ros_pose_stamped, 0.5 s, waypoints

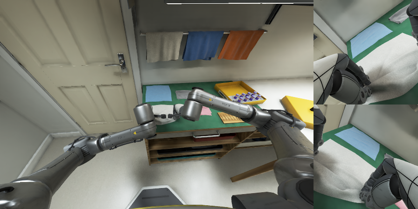R 533 -148 24, 3 6 -100, 100 -4 3, 0, tips 19 51 131, 19 63 136, 6 55 131, -11 56 131. L 536 11 22, 3 -3 -100, -100 -3 -3, 0, tips 19 -51 131, 25 -63 135, 6 -62 134, -11 -58 131. Base. Head -4 45. Camera 136 -6 563, 70 -4 -71, -6 -100 0
right_pose: {position: {x: 0.5335, y: -0.1484, z: 0.0240}, orientation: {x: -0.720, y: -0.693, z: -0.033, w: 0.010}}
right_gripper: {position: 0.0000}
right_thumb: {thumb_x: 0.0189, thumb_y: 0.0513, thumb_z: 0.1309}
right_index: {index_x: 0.0187, index_y: 0.0634, index_z: 0.1360}
right_middle: {middle_x: 0.0056, middle_y: 0.0548, middle_z: 0.1311}
right_ring: {ring_x: -0.0113, ring_y: 0.0556, ring_z: 0.1314}
left_pose: {position: {x: 0.5363, y: 0.0109, z: 0.0224}, orientation: {x: 0.718, y: -0.696, z: 0.022, w: 0.001}}
left_gripper: {position: 0.0000}
left_thumb: {thumb_x: 0.0189, thumb_y: -0.0507, thumb_z: 0.1306}
left_index: {index_x: 0.0246, index_y: -0.0630, index_z: 0.1354}
left_middle: {middle_x: 0.0065, middle_y: -0.0617, middle_z: 0.1343}
left_ring: {ring_x: -0.0112, ring_y: -0.0581, ring_z: 0.1314}
base: {forward: 0.0000, left: 0.0000, turn_left: 0.000}
head: {pan: -0.064, tilt: 0.792}

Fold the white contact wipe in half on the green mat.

right_pose: {position: {x: 0.5303, y: -0.1481, z: 0.0654}, orientation: {x: -0.720, y: -0.693, z: -0.033, w: 0.011}}
right_thumb: {thumb_x: 0.0210, thumb_y: 0.0726, thumb_z: 0.1195}
right_index: {index_x: 0.0213, index_y: 0.0414, index_z: 0.1271}
right_middle: {middle_x: 0.0058, middle_y: 0.0542, middle_z: 0.1309}
right_ring: {ring_x: -0.0113, ring_y: 0.0559, ring_z: 0.1314}
left_pose: {position: {x: 0.5336, y: 0.0118, z: 0.0646}, orientation: {x: 0.718, y: -0.695, z: 0.022, w: 0.000}}
left_thumb: {thumb_x: 0.0209, thumb_y: -0.0726, thumb_z: 0.1196}
left_index: {index_x: 0.0216, index_y: -0.0430, index_z: 0.1274}
left_middle: {middle_x: 0.0063, middle_y: -0.0544, middle_z: 0.1311}
left_ring: {ring_x: -0.0112, ring_y: -0.0571, ring_z: 0.1314}
base: {forward: 0.0000, left: 0.0003, turn_left: 0.000}
